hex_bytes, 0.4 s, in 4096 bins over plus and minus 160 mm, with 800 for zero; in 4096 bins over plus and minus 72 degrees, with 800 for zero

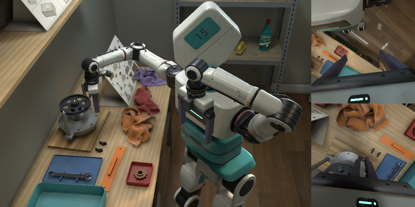R -349 1139 1465, 0 100 -1, 15 -1 -99, 16. L 107 883 990, 0 100 0, 60 0 -80, 128. Base. Camera 1330, -3 61 80, 100 4 0

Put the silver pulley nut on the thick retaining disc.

69B6E46D57FD8062F9E97800800800800800800000800800800
